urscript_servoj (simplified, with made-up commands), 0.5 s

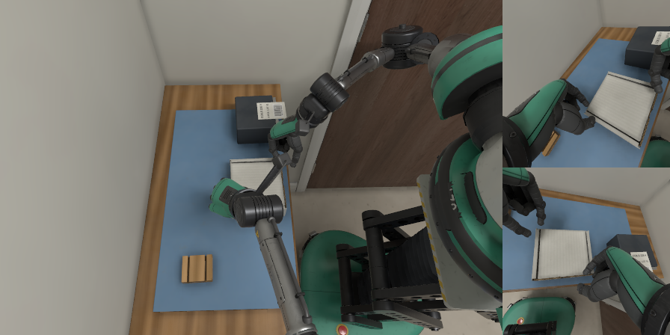R joints 15 60 -23 137 46 -88 80, 367 -188 100, -17 34 -93, 88 -37 -29, 10, tips 15 29 124, 15 64 125, 7 43 74, -10 40 66, -22 39 60. L joints 91 27 -101 98 71 -46 54, 472 -70 108, -21 -19 -96, -86 51 9, 12, tips 15 -28 124, 15 -67 125, 6 -43 74, -10 -40 66, -21 -38 60. Torso joints 312. Base. Camera 437 240 799, 2 -50 -87, -100 -6 1
right: servoj([0.2548, 1.0412, -0.3974, 2.3953, 0.7995, -1.5386, 1.3967])
right: rq_move(230)
right: set_thumb([0.015, 0.029, 0.124])
right: set_index([0.015, 0.064, 0.125])
right: set_middle([0.007, 0.043, 0.074])
right: set_ring([-0.010, 0.040, 0.066])
right: set_little([-0.022, 0.039, 0.060])
left: servoj([1.5871, 0.4721, -1.7571, 1.7076, 1.2446, -0.8002, 0.9387])
left: rq_move(224)
left: set_thumb([0.015, -0.028, 0.124])
left: set_index([0.015, -0.067, 0.125])
left: set_middle([0.006, -0.043, 0.074])
left: set_ring([-0.010, -0.040, 0.066])
left: set_little([-0.021, -0.038, 0.060])
set_torso([0.312])
set_base([0.000, 0.000, 0.0000])

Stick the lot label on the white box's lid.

right: servoj([0.1322, 1.0460, -0.2600, 2.3758, 0.8698, -1.5736, 1.6794])
right: rq_move(229)
right: set_thumb([0.014, 0.029, 0.124])
right: set_little([-0.021, 0.039, 0.060])
left: servoj([1.6126, 0.4177, -1.7851, 1.8952, 0.8681, -1.1253, 1.6156])
left: rq_move(255)
left: set_thumb([0.015, -0.038, 0.122])
left: set_index([0.017, -0.056, 0.123])
left: set_middle([0.006, -0.043, 0.071])
left: set_ring([-0.010, -0.040, 0.063])
left: set_little([-0.021, -0.039, 0.057])
set_torso([0.313])
